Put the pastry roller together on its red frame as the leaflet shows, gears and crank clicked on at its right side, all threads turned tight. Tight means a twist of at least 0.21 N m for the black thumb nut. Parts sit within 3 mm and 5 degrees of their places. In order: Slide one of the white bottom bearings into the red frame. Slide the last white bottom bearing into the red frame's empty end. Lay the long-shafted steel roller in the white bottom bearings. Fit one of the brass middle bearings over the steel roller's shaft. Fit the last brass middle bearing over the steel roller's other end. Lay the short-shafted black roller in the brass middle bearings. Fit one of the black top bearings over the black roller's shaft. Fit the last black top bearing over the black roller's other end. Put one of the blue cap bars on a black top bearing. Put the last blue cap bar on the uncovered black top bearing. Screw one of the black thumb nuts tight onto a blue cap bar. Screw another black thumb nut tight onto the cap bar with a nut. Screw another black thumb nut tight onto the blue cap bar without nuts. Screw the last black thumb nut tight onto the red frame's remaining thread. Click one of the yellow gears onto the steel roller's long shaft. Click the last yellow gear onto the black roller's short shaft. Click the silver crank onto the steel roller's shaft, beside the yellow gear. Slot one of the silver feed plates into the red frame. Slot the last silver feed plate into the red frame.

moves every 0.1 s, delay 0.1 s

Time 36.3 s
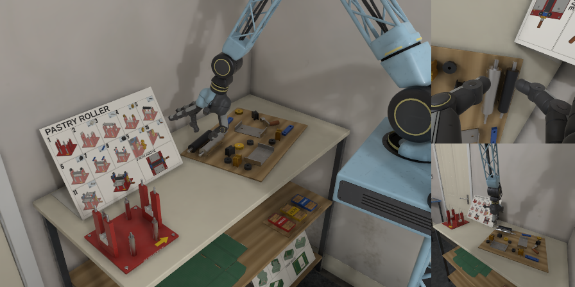C531 R493685576471595512413469538039t500468676i530622659m500530678r470622659e570524539

R515526527501508501500
R508518516501505501500
R503509507
hold
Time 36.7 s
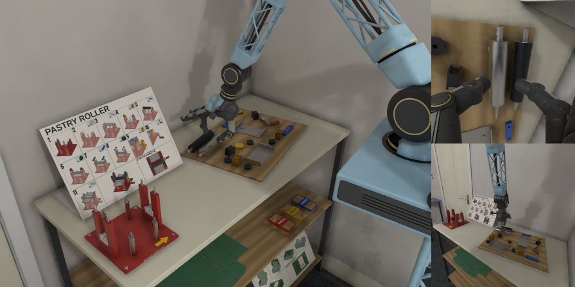C531 R500695589471594516419466548039t500468676i530622659m500530678r470622659e568531546

hold
hold
R499509500501500500500
R498518500
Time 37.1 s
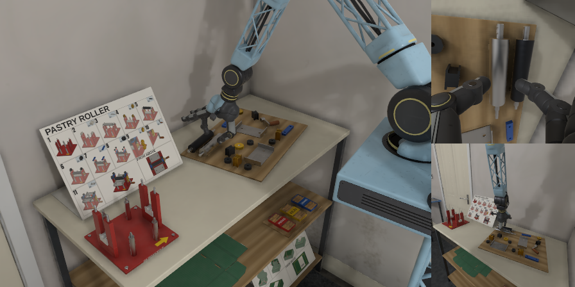C531 R500696589471594517419466548039t500468676i530622659m500530678r470622659e568531546

R498521500501500500500
R499518500t500502500i500502498m500499500r500502498
R500511499t500505500m500496500
R501505500
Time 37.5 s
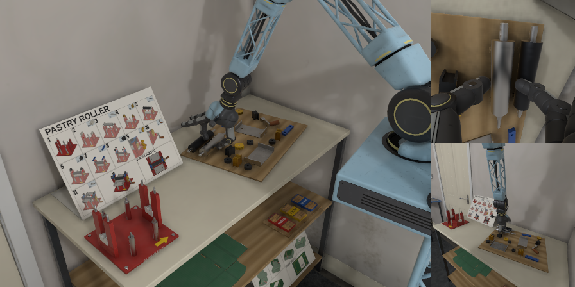C531 R499703589471594518419466548039t500468676i530622659m500530678r470622659e563536547

R500503500t500505500i500503497m500496500r500503497
R500503500t500499500m500496500
Rt500505499i500503497m500492498r500503497
R500502500t500519493i500500499m500471488r500500499
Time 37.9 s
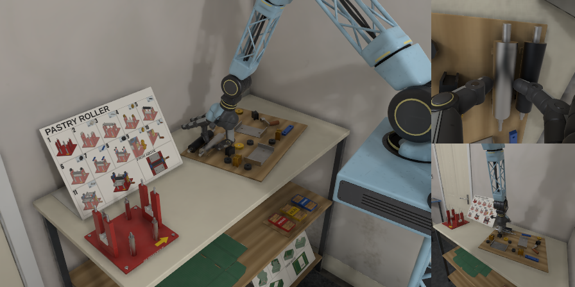C531 R499704589471594518419466548031t500472676i530621660m500526678r470621660e562537547

Rt500533485i500497502m500455475r500497502
R500502500t500536482i500494505m500450470r500494504
Ri500495504r500495504
R500499500t500535483i500496503r500497502
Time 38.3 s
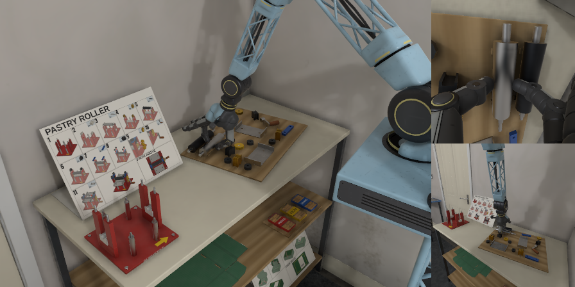C531 R499704589471594518419466548026t500474675i530614666m500524677r470613667e562537547

R500491500i500497502r500499501
R500482500i500497502m500450470
R500477500i500498501r500497502
R500479500i500498501r500498501
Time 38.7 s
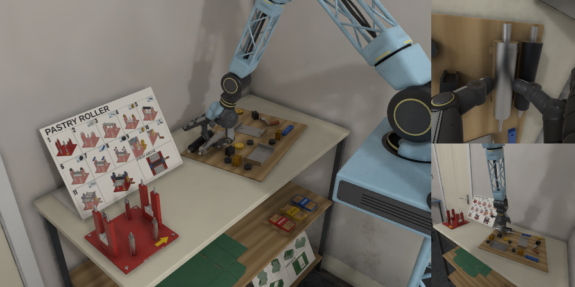C531 R499701589471594518419466548026t500475675i530609669m500524677r470610669e564534546

R500488500i500497502
Ri500496503r500499501
Rr500496502
Ri500499500r500497502
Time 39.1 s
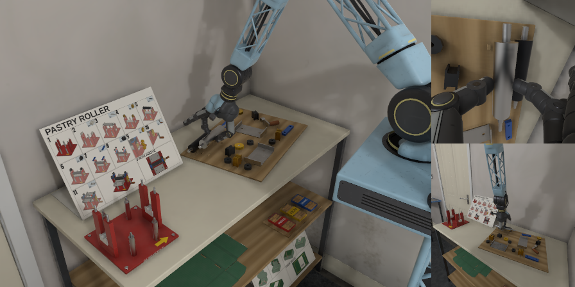C531 R499695589471594518419466548026t500475675i530607671m500524677r470607671e567531544

R499498499i500503498
R497491494500501500500r500498501
R494481487i500505497r500499500
R489469475499501498500
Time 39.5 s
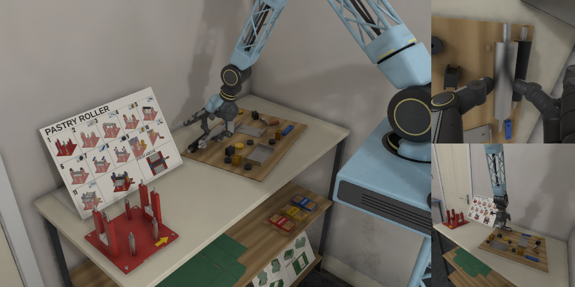C531 R499694588471594518419466548026t500475675i530604673m500524677r470604673e566530543

R484461465498502497500r500498501
R477462454498502497500r500496502
R474467446498502496500
R472475441497503495500e489485455
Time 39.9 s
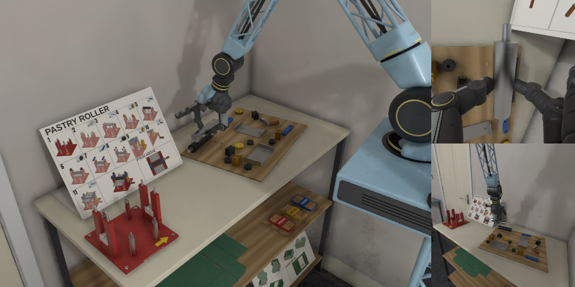C531 R492680575474595517420469551026t500475675i530608671m500524677r470601674e566520528

R471481440497503495500r500498501e488490459
R471485439496503496500e487494461
R470485438496503496500e488495463
R470484439497503496500e489497466
